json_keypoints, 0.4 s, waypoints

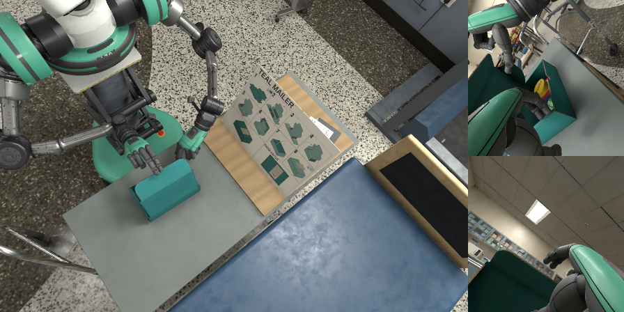R 504 -88 207, 93 -8 -35, 35 -3 94, 79, tips 15 0 125, 23 94 126, 6 94 126, -10 40 66, -22 39 60. L 485 55 78, 30 -15 -94, 2 99 -15, 49, tips 15 -15 124, 24 -79 125, 6 -79 125, -10 -40 66, -21 -39 60. Base. Camera 837 -186 1141, -21 32 -92, 64 76 12
{"right": {"points": [392.2, -78.6, 248.8, 487.0, -86.6, 160.4, 521.4, -89.8, 253.3], "thumb": [14.6, -0.2, 124.7], "index": [23.5, 94.1, 125.6], "middle": [6.3, 93.7, 125.5], "ring": [-9.6, 40.4, 65.5], "little": [-21.7, 39.1, 59.7]}, "left": {"points": [449.1, 73.5, 190.7, 485.2, 89.3, 72.3, 484.1, 21.2, 82.9], "thumb": [15.1, -14.9, 124.3], "index": [23.5, -79.0, 125.1], "middle": [6.1, -78.7, 125.4], "ring": [-9.8, -40.3, 65.8], "little": [-21.1, -38.7, 59.7]}, "base": [0.0, 0.0, 0.000]}

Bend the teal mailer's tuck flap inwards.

{"right": {"points": [384.7, -73.3, 315.4, 450.0, -78.9, 203.2, 509.7, -84.7, 282.2], "thumb": [14.6, -0.1, 124.7], "index": [23.1, 93.7, 125.6], "middle": [5.6, 94.5, 125.6], "ring": [-9.7, 40.5, 64.8], "little": [-21.3, 39.1, 59.0]}, "left": {"points": [449.7, 72.7, 185.7, 485.5, 90.2, 67.4, 484.5, 22.1, 77.0], "thumb": [15.2, -14.8, 124.3], "index": [23.7, -77.7, 125.7], "middle": [6.8, -79.3, 125.1], "ring": [-9.9, -40.0, 65.1], "little": [-20.9, -38.7, 59.8]}, "base": [0.1, 0.0, 0.000]}
